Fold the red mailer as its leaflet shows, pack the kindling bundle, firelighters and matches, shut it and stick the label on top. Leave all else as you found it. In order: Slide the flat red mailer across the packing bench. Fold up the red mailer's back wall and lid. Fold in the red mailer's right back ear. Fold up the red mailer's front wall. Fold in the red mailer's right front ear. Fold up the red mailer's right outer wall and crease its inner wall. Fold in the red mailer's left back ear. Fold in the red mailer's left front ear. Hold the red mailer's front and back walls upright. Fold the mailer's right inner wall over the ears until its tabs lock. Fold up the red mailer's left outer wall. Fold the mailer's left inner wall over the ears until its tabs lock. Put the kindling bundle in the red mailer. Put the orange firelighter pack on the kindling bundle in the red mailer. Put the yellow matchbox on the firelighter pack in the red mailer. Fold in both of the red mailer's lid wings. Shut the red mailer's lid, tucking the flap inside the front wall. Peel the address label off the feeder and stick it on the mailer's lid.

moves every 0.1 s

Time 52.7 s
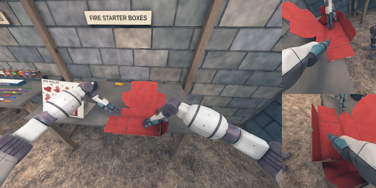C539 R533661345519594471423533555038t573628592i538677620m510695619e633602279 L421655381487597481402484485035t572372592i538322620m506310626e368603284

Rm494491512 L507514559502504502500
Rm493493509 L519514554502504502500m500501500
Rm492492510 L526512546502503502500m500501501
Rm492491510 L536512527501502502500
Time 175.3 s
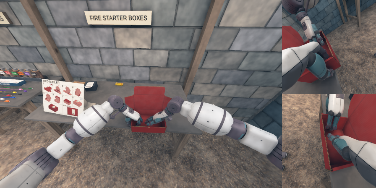C539 R537661349518595473422530554035t573628592i537677620m506690626e637593281 L487661355499600500400499503025t521465652i529420653m506418653e388627279

R499499499 L499507501t501484496i500507498m500504499
R497492500m500479518 L498507501t502483496i500509498m500505499
R497486501493499494500m501481516 L497506501i500510498
R500481504497496500500m500484512 L497506501t502483496m500506499
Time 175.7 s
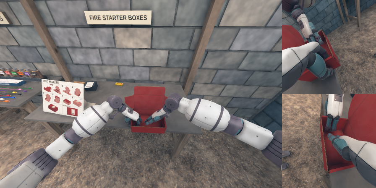C539 R536657348522593470423535553029t573628592i537677620m506677638e634592284 L486661355500600500400500503023t522462652i530419653m506418653e387626278

R504478509503492507500m501492505 L497506500t501483495i500511497
R507481513507490515500m500511491 Li500512497m500507498
R509489514509488520500m500517486e518501478 L498507500t502483494i500513496
R510492516511488521500t501500500 Lt502482494i499514496m501508497
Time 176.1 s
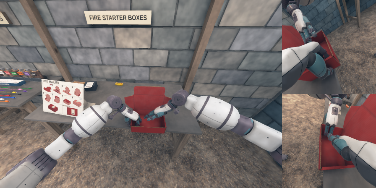C539 R537648353507598480411515542029t573628592i537677620m506677638e640590279 L485661355500600500400500503022t521461652i530419653m506418654e386626278

R509493515511489520500m500511489
R506496510507493513500t501500499m500508493 Lt502480494i499515496m501509497
Rt501500500m500506495
R499501502500500501500t499500500m500502498 Lt502479493i500516495
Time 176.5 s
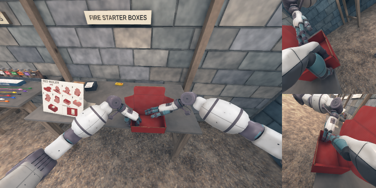C539 R539646358490599490406493532035t574627592i537677620m506690626e643593273 L485661355500600500400500503021t521460651i529420653m506419653e386626278

R499501501t498501500
hold
hold
Rt497501500
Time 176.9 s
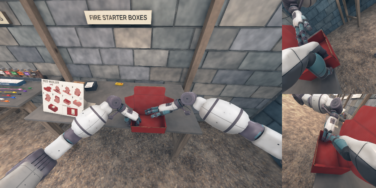C539 R539646358489599490406493533035t573628592i537677620m506689626e643593272 L485661355500600500400500503016t522458651i530422652m506421653e386626278

Rt499500500 Lt502479493i500514496m500509497
Rt501500500
Rt501500500 L500505500
hold
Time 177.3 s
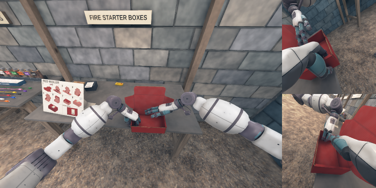C539 R539646358490599490406493533035t573628592i537677620m506689626e643593272 L485661355500600500400500503010t522456650i530426652m506425652e386626278

L501504500t502480494i499511497m500506498
Rt501499500
Rt501500500 Li500511497m500506498
Rt499500500 Lt502483494i500512496m500507497
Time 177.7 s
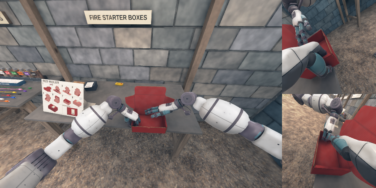C539 R539646357490599490406493533035t573628592i537677620m506689626e643593272 L485662355500600500400500503004t521452650i529428652m506427651e386626278

Li500513496m500508497
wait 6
L500503500
hold
Lt503481494m501509497
hold
hold
hold
Rt504497500
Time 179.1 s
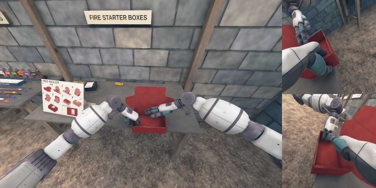C539 R539646358490599490406493533035t572628592i537677620m506689626e643593272 L485661355500600500400500503003t522452651i530428653m506428652e386626278

Rt503497499
Rt503496499
Rt503496499
Rt503495498
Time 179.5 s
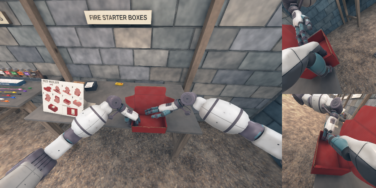C539 R539646357490599490406493533039t576623590i537677620m506689626e643593272 L485661355500600500400500503003t522452651i530428653m506428653e386626278

Rt502495498
Rt502495498
Rt502495497
Rt502494497 Li500514495m500510495
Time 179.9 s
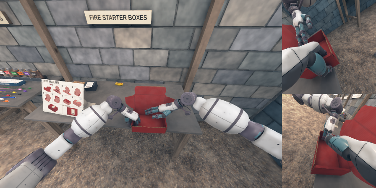C539 R539646357490599490406493533045t578617587i537677620m506689626e643593272 L485661355500600500400500503003t522452651i530428653m506428652e386626278

Rt502494497
hold
hold
R496501513501498501500 L500504511
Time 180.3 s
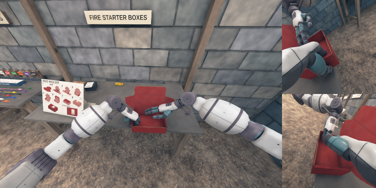C539 R539646358489599490406493533050t579612585i537677620m506689626e643593273 L485661355500600500400500503003t522452651i530429653m506428652e386626278

R492501525503497501500t501500500 L499504523
R489501534504497501500 L498504531
R489502536504497501500 L497504532
R488502536505497501500e478502523 L497504530
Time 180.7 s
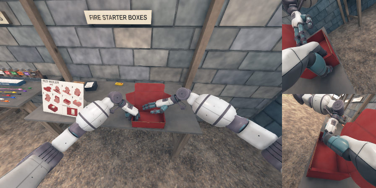C539 R534647372488599495404490527050t580612585i537677620m506689626e635596280 L484661367500600499400500503003t522452651i530429653m506428652e391625284

R488501535505497501500 L498504529
R489500536505497500500 L498504528
R489502534505497500500 L498504524
R490501530504497501500 L499504515
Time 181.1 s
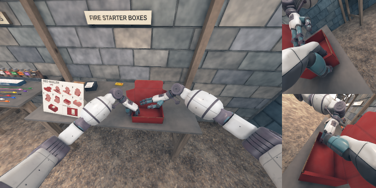C539 R529647385487599500403487523050t580613585i537677620m506689626e625597290 L483662377500600499400500503003t522452651i530429653m506428652e396623291

R493501523503498501500
R496500513502499500500
hold
hold
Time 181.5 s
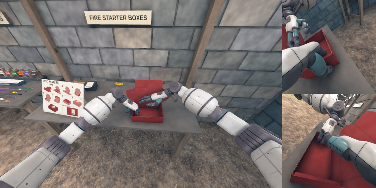C539 R527647392486599502403486520050t580613585i537677620m506689626e620597294 L483662378500600499400500503003t522453651i530429653m506428652e396622292

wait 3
R500501501
hold
hold
R500501501
hold
R497502501 Lt502482493i499513495m501511494
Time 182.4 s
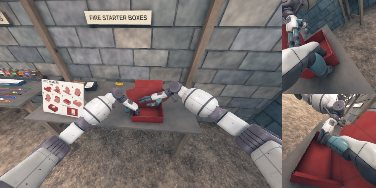C539 R527647392486599503403486520050t580613585i537677620m506689626e620597294 L483662378500600500400500503003t522453651i530429653m506428652e396622292

R482505500500500499500
R467510500500500498500e484501512
R465515500500499497500 L499504501500501499500
R474519501
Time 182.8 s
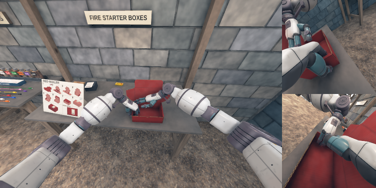C539 R516652391489599502403489520050t580613585i537677620m506689626e614598298 L483662378500600500400500504003t522452651i530429653m507428652e397622292

R486523500
R496525500
R500526500
R500529500499500498500i500498503m500494507
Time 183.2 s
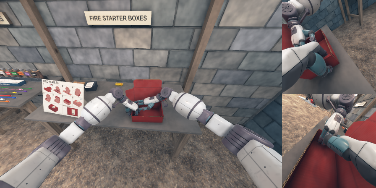C539 R513659392485599504403485519056t580613585i538682613m507696617e610603298 L483662379500600500400500504003t522453651i530429653m507429652e396622293

R501533500i500493509m500489513
R501536500i500489513m499489514
R502539499i500490513m498489515e492503505
R503544498i501490513m497489515e491501507
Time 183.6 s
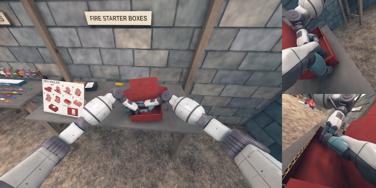C539 R512665393478597506404477518062t580613585i538688605m508704605e609608295 L483662379500600500400500504004t521454651i530429653m507429652e396622293

R503546498t498500500i501490514m496490515e489500508
R503546498t492499498i503491514m494491516e487498509
R500541498t492498500i503491514m493491516
R498535498i504492515m492492516
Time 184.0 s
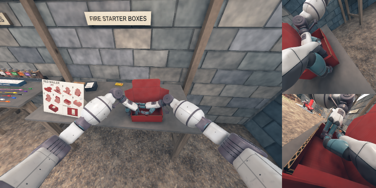C539 R513671393472596506406471519069t573611584i539693594m508709592e607612293 L482662379499600500400499504004t521454651i530429653m507429652e396622293

Rt498498502i505492515m490493516
R497530498t500499502i504492515m488493516
Rt500499502i505492515m487493516
Rt500499502i505493515m487493516
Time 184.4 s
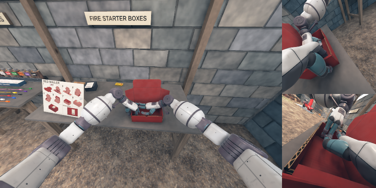C539 R513672393472596507406472519072t572610587i539694591m507711587e607613292 L482662379499600500400499504004t521454651i530429653m507429652e396622293

Rt499499502i507493515 Lt503483494i500510496m500509495
L501506502t502487496i500508497m500508496
Ri509493515m489493516 L501508502t502489497i500506498m500507496
R494525499494500481500i510492515m490493517 L500511502t502491498i499505498m500506497
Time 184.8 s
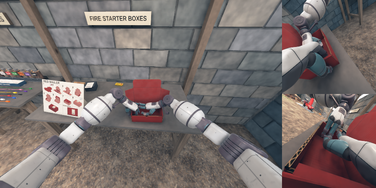C539 R514672393474596507406473519074t571609589i539695587m505711584e607613293 L483662379499600500400499504004t521455652i530430653m506430651e396623293

R494525499i511492515m491493517 L500513502t502491498i499504499m500504498
Rm492494517 L500514502t502491497i500502499m500503499
Ri511493515 L499514502t502491497i500501500m500502500
Rm493494517 Lm500501500
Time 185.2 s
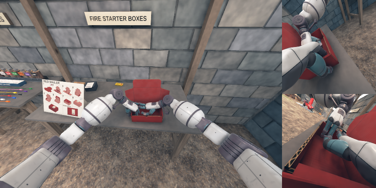C539 R514672393474596507406473519074t571609589i539695588m505712584e607613293 L483664379500600500400500504005t522456652i530430652m506430650e396623293

Rm494493517 Lt501492498
Ri511493515m495494517
Rm495494517
hold
Lm500502500
R493521498m494494517 Lt501494498
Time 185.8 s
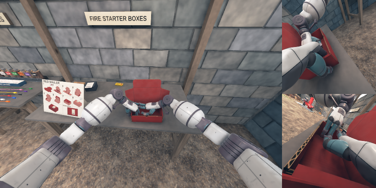C539 R514672393474596507406474519074t571609589i540696585m507712582e607612293 L483664379500600500400500504005t521456652i529430652m506430651e396623293

R493511498m493494517 L499509502t500498500i500501500m500501500
R493499498 L499507502t500501500i500499500m500500499
R494490499i509493515m493494517 L499504502m500499500
R495483499i508492515m493493517 L498502502t500500499i500498500m500498500
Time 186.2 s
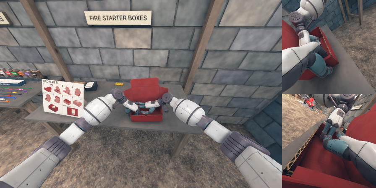C539 R513668392480598505404479520071t571609589i541693594m504709591e609609294 L483664378500600499400500504007t521458653i530430652m506430651e397623292

R497478499i506492515m496492517e503474517 L498501502t500500499i500498500m500498500
R499474500i499492514m500492516 L499500501i500498501
R504472500499499495500i491491513m506491516 L500500500i500498501
R509473500i487491513m507490515 Li500499500
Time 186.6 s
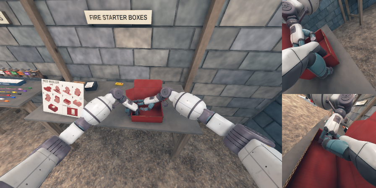C539 R514657391488599503403488520061t571609589i543682612m503700611e612601297 L483663378500600500400500504010t522458652i530428653m506428651e397622291

R515476500500500501500i491491511m504491514 Lt500502501i500499501m500499502
R518481500500500502500i498497504m501492511 Li500498501m500498502
R513491500i502500500m499496506
R504497500500500501500t501501497m499498502 Lt500502500i500497500m500497501
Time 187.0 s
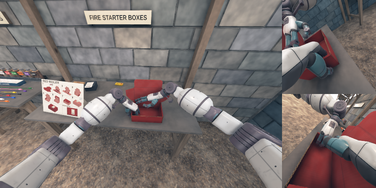C539 R520648392486599503403486520053t571609589i536676621m507690626e616598296 L483663378500600500400500504013t521460653i530426653m506426652e396623291

Rt502502495i502502498 Lt500502501i500497501m500496502
Ri501501499m500501499 Li500497501
Rm500500499 Li500498501
hold
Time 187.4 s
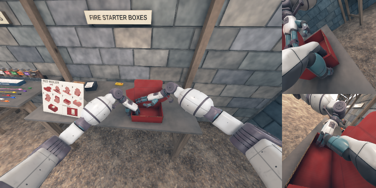C539 R520648391486599503403486520053t573611584i538677619m506691625e617598296 L483663378500600500400500504019t521462653i530423654m506423654e397623291

Li500499500m500499500
hold
L500502499
R500502499
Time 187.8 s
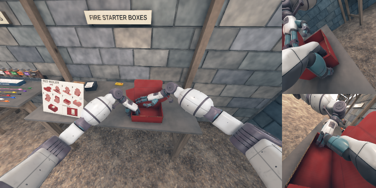C539 R520648391486599503403486520052t573611584i537677620m506689625e616598296 L483663378500600500400500504020t521462654i530422654m506422654e397623291

L500502499
R500502499
hold
hold
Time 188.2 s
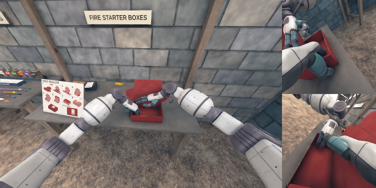C539 R520648391486599503403486520052t573611584i537677620m506689625e616598296 L483663378500600500400500504020t521462654i530422654m506422654e396623291

R512493489498503499500 Lt500503499i500496500m500497500
R525484476497506498500e533488480
R535477467497509498500e544483472 Lt500503500i500495501
R537476463496510499500e545483467 L501498499
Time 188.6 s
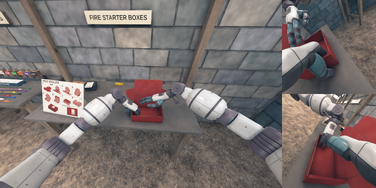C539 R529642383489599502405489528052t573611584i537677620m506689625e628594289 L483663378501600500400501504025t521465653i530419654m506419654e397623291

R539476463495510499500e543482465 L500484499
R539474464495510498500 L500469501i500499500
R542473468496512498500 L500460501i500501499
R545473472496513498500t501501500 L499460501i500502499
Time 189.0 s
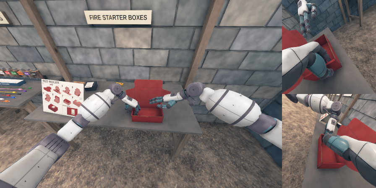C539 R549630366491600498412493546052t573611584i538677620m506689625e646586273 L483650378500600500400500504027t521466653i530418655m506419654e395620293

R549472479497515498500 L495466507
R551472485499516498500t503501501 L492476514i500501500
R552472490499517497500t503501501e527471464 L490492517
R552472492499517497500e523470466 L491504516500501500500
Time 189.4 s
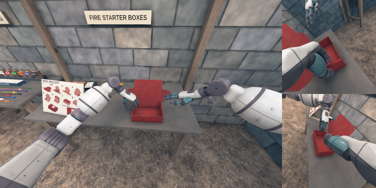C539 R571618361494600498425497566050t577612585i538677620m506689625e659574257 L479642383500600500400500504026t521466653i530419654m506419654e395615298

R552471494500518497500t499500500e520472466 L495514509
R553472493500518497500t497499499 L498517503
R552472493500517497500t498499500 L499522499500500501500
R549474495500516497500t501500500 L498527500
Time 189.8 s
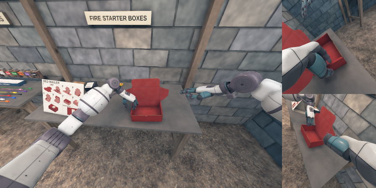C539 R591607359497600500442499582051t574612584i538677620m506689625e667563243 L479645386502600501400501505023t521466653i530419654m506426649e396616299

R541479497500514498500 L498525500m499491507
R531485499500511498500t503501501 Lm499483511
R517492501 Lm498476515
R506497502500502499500t498500500 Lm498473516
